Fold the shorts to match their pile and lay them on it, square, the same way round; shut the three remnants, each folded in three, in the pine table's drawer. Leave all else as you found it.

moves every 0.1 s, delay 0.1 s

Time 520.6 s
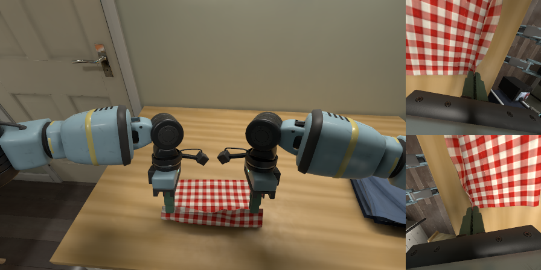C541 R533615311500594467502533594002e596556286 L480617312499593463498463407002e412555300 E505540

R501499521495499500500 L500500518495499500500
R501502521 L499502517496499500500
R500506521498500500500 L499505516497499500500
R500508520498500500500 L500505516498500500500
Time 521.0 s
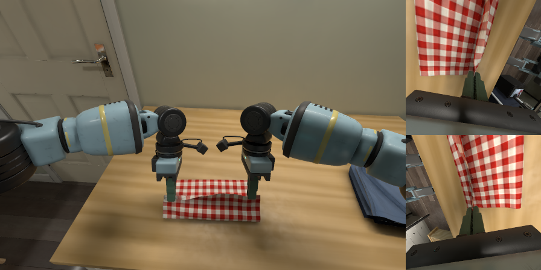C541 R533616321500593462501538592002e588557289 L480617320499590457499457410002e417556301 E505540

R500508520 L501505516498500500500
R500507520499500500500 L500506516498500500500
R500507521498500500500 L500506516498500500500
R500507521 L500505516498500500500
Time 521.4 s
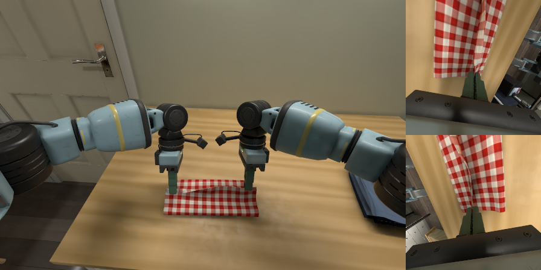C541 R533618328499592460501540592002e581559291 L480619326500589454499454411002e421558302 E505540

R500507519499500500500 L500505515498500500500
R500505512 L500503509
R500502504 L500501503
hold
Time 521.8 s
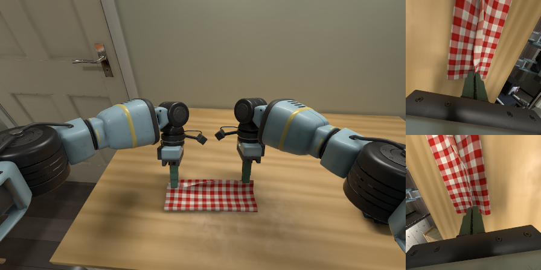C541 R533621336499591458501542591002e571560292 L480621332500587451499451413002e428559303 E505540

hold
hold
hold
R500504502498500500500 L500504502498500500500
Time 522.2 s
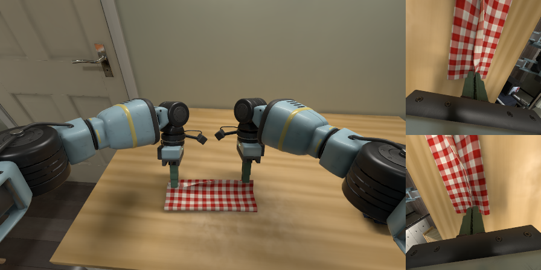C541 R533621336499591458501542591002e571560292 L480621332500588452499452412002e428559303 E505540

R500508503 L500507505496500500500
R499510504497500500500 L500509506495500500500
R500508504498500500510 L500508505496500500510
R499505502499500500508 L500505502497500500507
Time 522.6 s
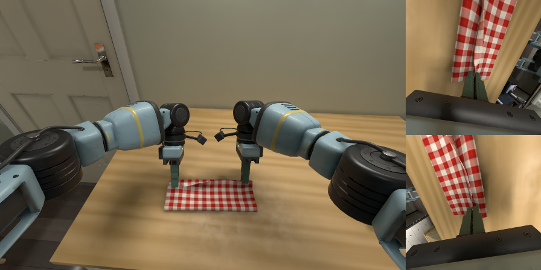C541 R533624337499589455501545589002e565561292 L480624334500585447499447415003e433562303 E505540

R500502500
L500500500
R501500500500500500508 L500500500501500500509
hold
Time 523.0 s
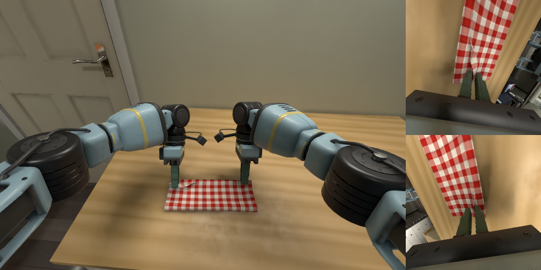C541 R533625338499589455501545589010e563562293 L480625334500584446499446416009e435563303 E505540

hold
hold
hold
hold
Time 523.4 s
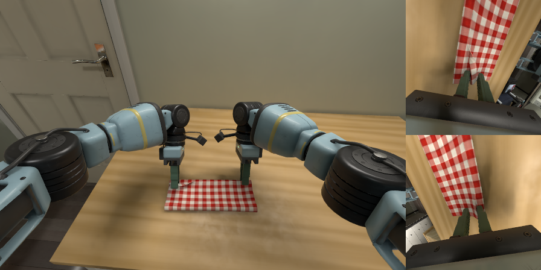C541 R533625338499589455501545589018e563562293 L480625334500584446499446416018e435563303 E505540

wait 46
R500501503503500500500 L499502502507500501500e489493501
R500501506506500500500 L499503504514500501500
R500501506507500500500 L499502505517501500500
R500501506507500500500 L500502505517501499500
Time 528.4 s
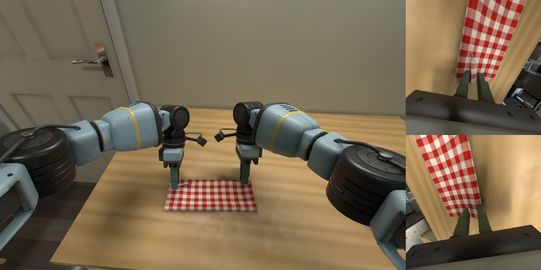C541 R533626339499591460501540591018e565562293 L479626335499590457499457410018e430561303 E505540

R500500507507500500500 L501501508513500499500
R500500507506500500500 L500501511508500500500
R500500507506500500500e507494501 L500500514505500500500
R500499508506500500500 L500500514505500500500
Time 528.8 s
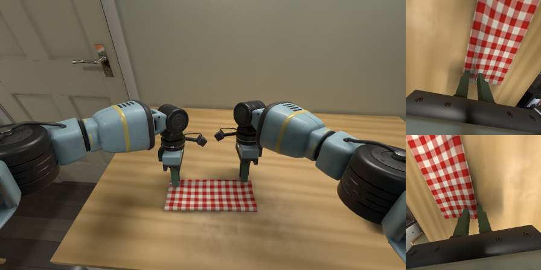C541 R533626342499595468501532595018e569561292 L480627339499596473499473404018e424558303 E505540

R500499508507500500500 L501500513506500500500
R500499506507500500505 L500500512506500500505
R500493503507500500500 L500494508506500500500
R500488500507500500505 L500487504506500500505e492487500
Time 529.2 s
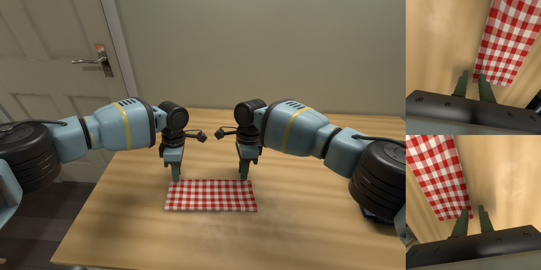C541 R533625345500598478501522598023e573559292 L480626345500598481499481402023e425558303 E505540

R500485499508500500500 L500483501506500500500
R501485498508500500505 L499483500506500500505
R500484498508500500500 L500484500506500500500
R500486499507500500500 L500484501506500500500
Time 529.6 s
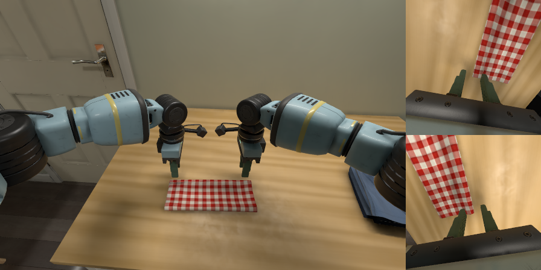C541 R533619344500599490501510599033e581555291 L480619345500600491499491400033e421553303 E505540

R500491499 L500490501
L500496500
hold
hold
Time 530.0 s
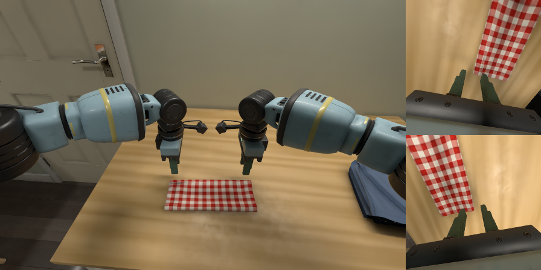C541 R533616344500600495501505600033e585553290 L480616345500600495499495400033e418550302 E505540

R500501498500508500503 L500501497500493500503
R500501495500515500505 L500502495500485499505
R501502494500517500500e507498498 L500502494500482499500
R501501494499517500503 L499501494499483500500
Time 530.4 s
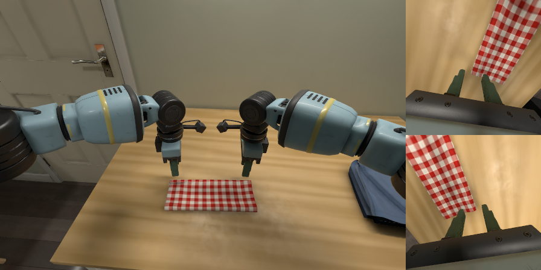C541 R533616342499600495518505598038e587553290 L480616344501600495516495401038e416550302 E505540

R501501494499518501500 L500501494499483500500
R500502494500518501500 L500501494500483500505e495498499
R501502494500518500500 L500502494500482499500e493497498
R500501494499517500504 L499501494499482499500
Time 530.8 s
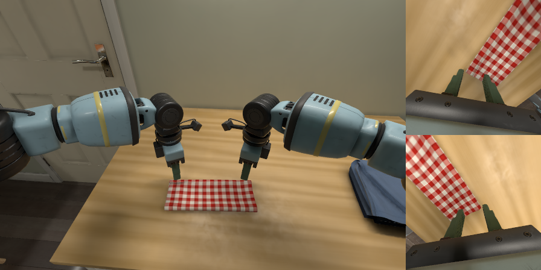C541 R533617340497600495540506591041e589553289 L480616341503600495537494407043e415550301 E505540

R500501494499517501500 L499501493499483499500
R500502494499517501503 L500502493500483500504
R501501494500518500500 L500501494500483500500
R501501494500517500500 L500501494499483500503
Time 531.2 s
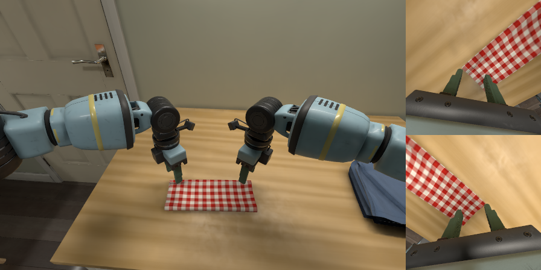C541 R533617337494600495562508578048e592554288 L479617339505600495560493421047e412550301 E505540

R501501494499517501500 L500501494499483499500
R500501495499518501505e507498497 L500502495500483499500
R500501494500518501500 L499502495500483500500
R501501494500517500500 L499501494499482500505e496497499
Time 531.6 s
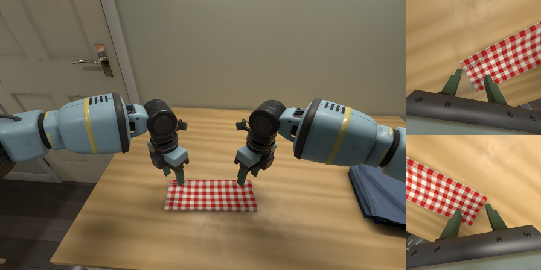C541 R533618334492600496582509556053e596554286 L479618336507600496580492441050e409551300 E505540

R501502494499517500500 L500501493499482500500
R500502495499517501504 L500501494500483499500
R500501494499518501500 L499502494500483499500
R501501494499518500503 L499501494500482500504
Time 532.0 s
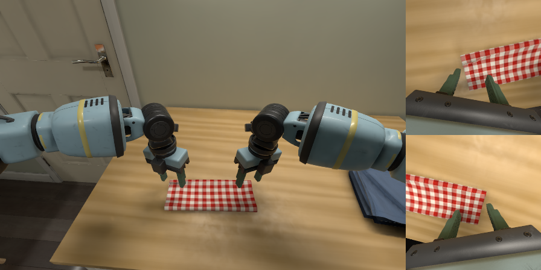C541 R534618332491600497593510536057e598554285 L479618333509600497592490461055e407550299 E505540

R501501494500517500500 L500501494500483500500
R501502495500517501500 L500501494499483500503
R501501495500517501500e506498497 L499501494499483499500
R501501495499516500500e504498498 L499501495500484499500
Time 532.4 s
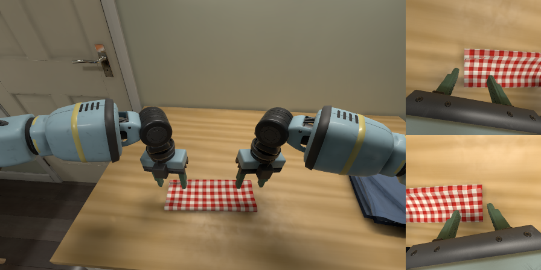C541 R534619330489599500599510508060e601555284 L479619331510599499599490489062e404551298 E505540

R500500496499510500500e502499499 L500501497500490500500
R500501498500504500503e502500499
hold
L500500500500500500500
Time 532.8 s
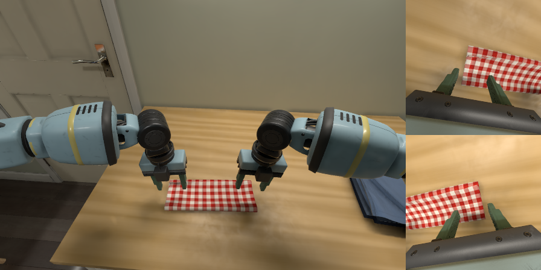C541 R534619329490599500599510498063e602554283 L479619330510599500599490498062e404551298 E505540

hold
hold
R500513500 L500513500e501503500
R500524499 L499524499e502509500
R500525499 L499525499e502511500
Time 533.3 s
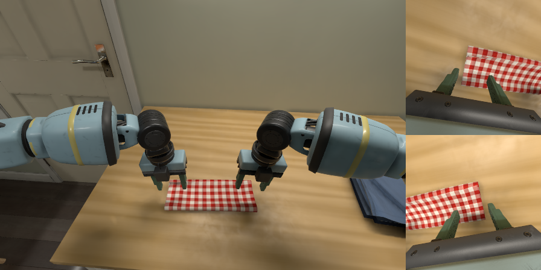C541 R534621329490599501599510498063e602555283 L479621330510599500599490498062e404552298 E505540

R500516500 L500516500
R500509500 L500508500
hold
hold
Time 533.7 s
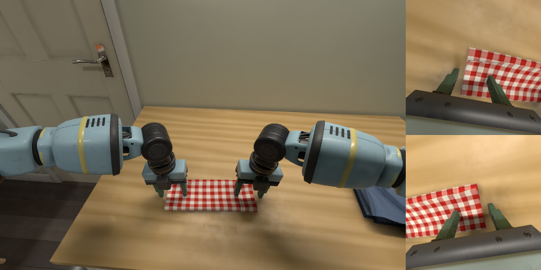C541 R534628329490599500599510498063e601559283 L479628330510599500599490498062e405555298 E505540

hold
R500501500
R500502500
R500502500
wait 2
R498502500500500502491 L501501500500500499492
R496502500500500503483 L503501500500500498484
R495502500500500503500 L505501500500500497500
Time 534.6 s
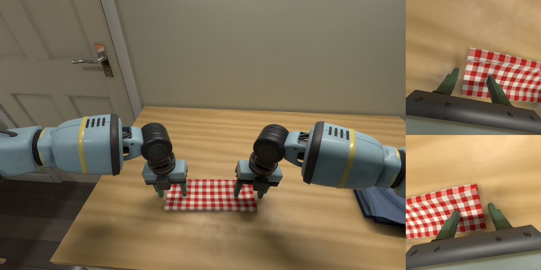C541 R534629329489599500599511498063e601559283 L479628330510599500599490498055e405555298 E505540

R494502500500500503489 L506501500500500496492
R494502500500500504500 L506501500500500496500
R494502500500500504492 L507502500500500497490
R493502500500500504500 L507502500500500497490
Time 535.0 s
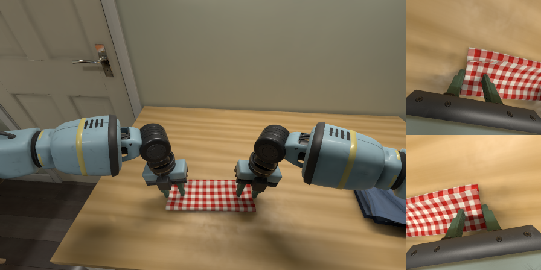C541 R533629329486599500599514498039e601560283 L480628330514599500599486499038e404556298 E505540

R493502501500499504492 L506502500499500496492
R493502501500499504500 L506502500499500496500
R494502501500500503491 L507502500500501496490
R495502500500500503500 L508503500500501496500
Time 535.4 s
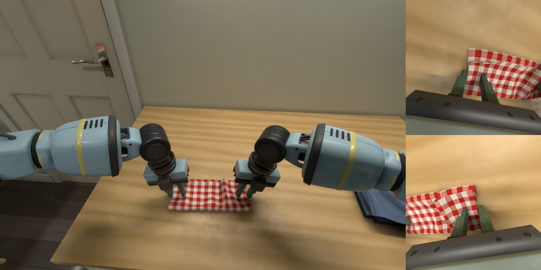C541 R531629329482598500598518499024e602561283 L482628330518598500598482499029e404557298 E505540

R496502500500500504493 L507503500500500496490
R495502500500500504500 L506502500500500497490
R496502500500500503500 L506503500500500497500
L504502500500500497497
